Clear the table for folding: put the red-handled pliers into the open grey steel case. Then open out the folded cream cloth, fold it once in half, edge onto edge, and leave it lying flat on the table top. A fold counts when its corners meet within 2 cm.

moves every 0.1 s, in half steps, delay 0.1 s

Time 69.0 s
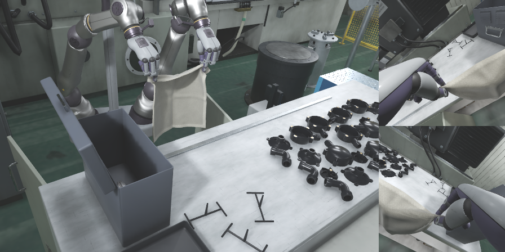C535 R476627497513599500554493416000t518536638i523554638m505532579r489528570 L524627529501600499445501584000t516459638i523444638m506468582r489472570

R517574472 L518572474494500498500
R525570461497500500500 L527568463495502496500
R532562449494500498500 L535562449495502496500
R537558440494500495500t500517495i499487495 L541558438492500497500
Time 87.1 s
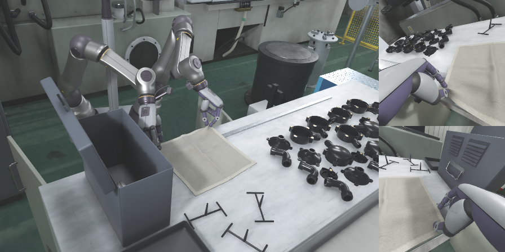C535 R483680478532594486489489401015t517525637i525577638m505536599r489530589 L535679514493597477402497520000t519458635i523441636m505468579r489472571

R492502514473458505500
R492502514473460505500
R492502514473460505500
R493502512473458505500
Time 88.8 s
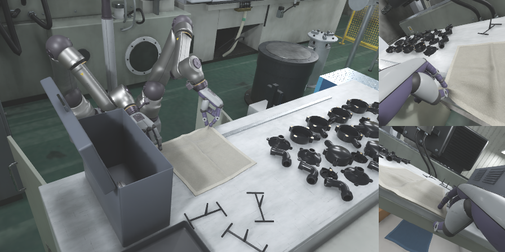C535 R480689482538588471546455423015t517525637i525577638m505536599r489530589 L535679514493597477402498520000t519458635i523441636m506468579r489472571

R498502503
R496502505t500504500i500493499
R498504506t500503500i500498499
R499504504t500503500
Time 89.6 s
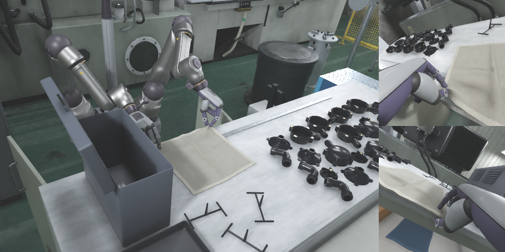C535 R479689484538588471546455423006t517534637i525576639m506536599r489530589 L535679514493597477402498520000t519458635i523441636m505468579r489472571

R498498503
R499498502t499504500
R499498502t499505500
Rt499505500
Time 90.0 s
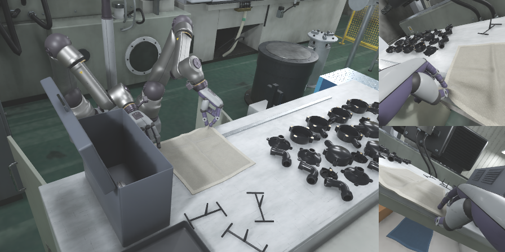C535 R479689485538588471546455423002t517538637i525576638m506537599r489530589 L535679514493597477402498520000t519458635i523441636m505468579r489472571

Rt500505500
Rt499507499
Rt499507499
Rt499507499
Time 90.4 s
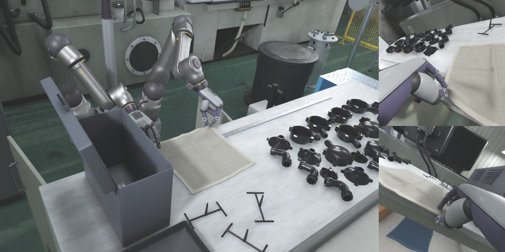C535 R479689485537588471546455423000t518542638i525576638m506537599r489530589 L535679514493597477402498520000t519458635i523441636m505468579r489472571

Rt499506499
Rt499506499
Rt498506499
Rt498507499
R500500500505500504500t499506498i500495499r500500499
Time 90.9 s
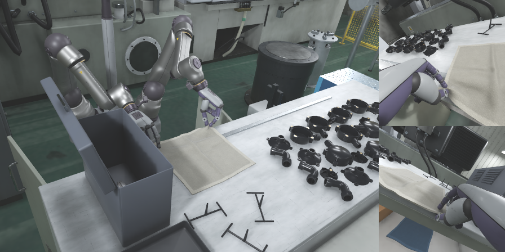C535 R479689485538588471546455423000t518545638i525576638m505538600r489530589 L535679514493597477402498520000t519458635i523441636m506468579r489472571

R501498498512500507500t500513495i499487497m500498495r500499496
R501496498514500508500t500519492i498480494r500498495
R500496500513500510500t500518492m500498495r500499495
R501498498514500511500t499510496i499492497m500498495r500499495
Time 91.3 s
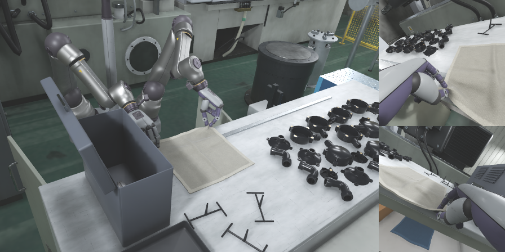C535 R478688485533592478548464420000t519551636i524568637m505538598r489529585 L535679514493597477402498520000t519458635i523441636m505468579r489472571

R503498500514500508500t499506498i500495499m500498495r500499495
Rt499507497i500494498m500498495r500499495
R500500500502500501500t499509497i499493498m500498495r500499496
Rt499510496i499492497m500498495r500500496
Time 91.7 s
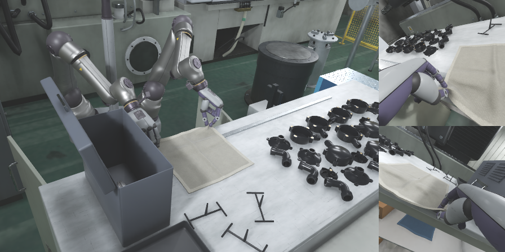C535 R478688485529595485549472418000t519551636i524568637m505537596r489528579 L535679514493597477402498520000t519458635i523441636m506468579r489472571

Rt499511496i499491497m500498495r500500497
Rt499512495i499489496m500498495r500501497
Rt500513495m500498495r500501497
Rt500514494i499487496m500498495r500500497
Rt500515494m500498495r500500497
Rt500516493i499485495m500498495
hold
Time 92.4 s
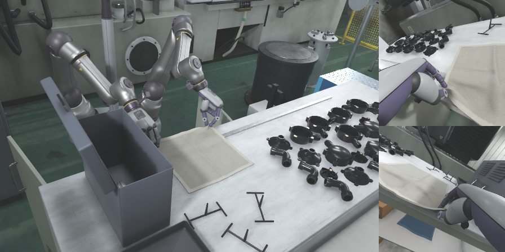C535 R478688485529595485549472418000t519552636i524568637m506536592r489528571 L535679514493597477402498520000t519458635i523441636m505468579r489472571

Rm500498495
R501494498
R502486497m500498495r500499499
R505476494
R509468489m500499495
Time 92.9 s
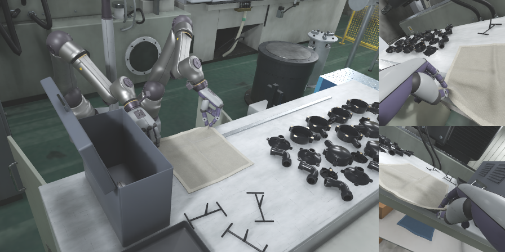C535 R479686484528595485549472418000t518552636i524568637m505535591r489528571 L535679514493597477402498520000t519458635i523441636m506468579r489472571

R509470489m500499495
R507478491
R504488495m500499495
R501496498
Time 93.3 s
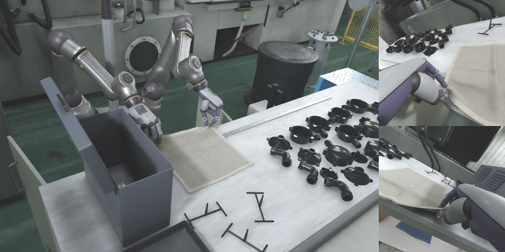C535 R480680482528595486549473418000t518552636i524568637m505535589r489528570 L535679514493597477402498520000t519458635i523441636m506468579r489472571

Rm500499495
Rm500499495
Rm500499495
Rm500499495
R504492495m500499495 L504492495500504497500
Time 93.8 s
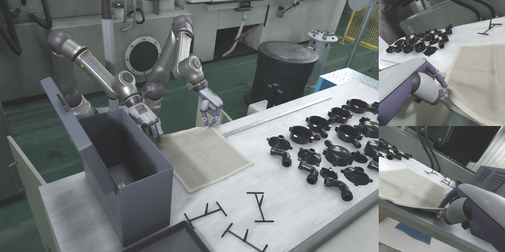C535 R480680482528595485549472418000t518552636i524568637m506535586r489528570 L535679514493597477402498520000t519458635i523441636m506468579r489472571

R507482488 L507484488501512496500
R516466477497498500500 L515472478502522491500
R524456466496498499500m500499496 L523462467503528487500
R533452455493500499500 L530454455502536484500
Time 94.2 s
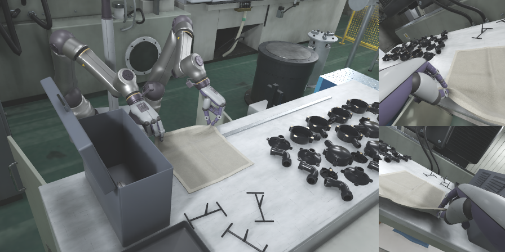C535 R484673477529595484550471418000t518552636i524568637m506535585r489528570 L539673509496598479406503534000t519458635i523441636m505468579r489472571

R539454441493500499500 L536456444504542482500
R545464434493500499500m500499496 L545466436503542480500
R548478426 L549478429503542480500i499514494
R550496427494500498500 L549496432502538484500
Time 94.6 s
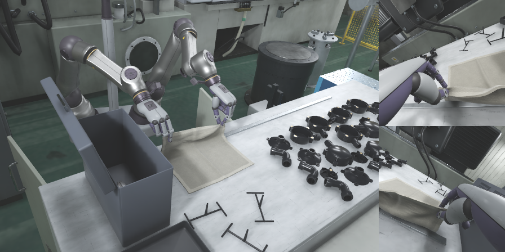C535 R493665463529594481550468420000t518552636i524568637m505534584r489528570 L548666495504598483423514562000t519458635i523441636m505468579r489472571

R546512429493500499500m500499496 L546512435501532486500
R543526432 L543526439501526488500
R540534440496500499500 L538534446500520490500
R535536446495500496500 L536538452499516492500
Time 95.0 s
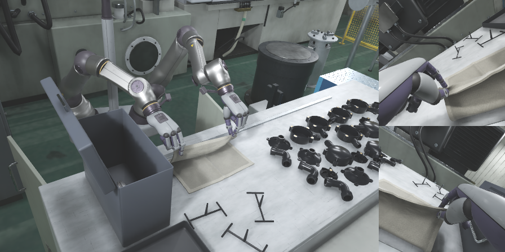C535 R502671448529593478551466421000t518552636i524568637m505534584r489528570 L558670482509598483439519577000t519458635i523441636m505468579r489472571

R529536454494500495500 L531538458501512493500
R525532461494500495500m500499496 L524536466501508496500
R523530467495500496500 L521532471500506497500
R518526471495502496500 L520528475500504497500
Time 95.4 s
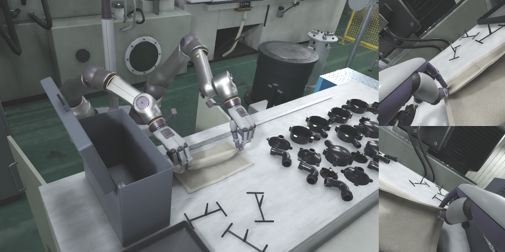C535 R508678439532591475550461422000t518552636i524568637m506534584r489528570 L563679474511598483445520581000t520458635i523441636m505468579r489472571

R513520477 L515522478
R511514486497500498500 L511516486500502500500
R507510491 L509510492
hold
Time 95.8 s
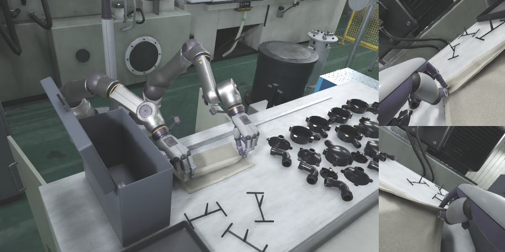C535 R510681436533590473549459423000t518552636i524568637m505534584r489528570 L566682470511598483447521582000t520458635i523441636m505468579r489472571

R501500498
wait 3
Rm500499497
Rt500505497i500491497m500499500r500500504 Lt498492497i499506497m500499504r500500504
Rt498486501i500502500m500501504r500501510 Lt498507501i501492501m500500508r500499510
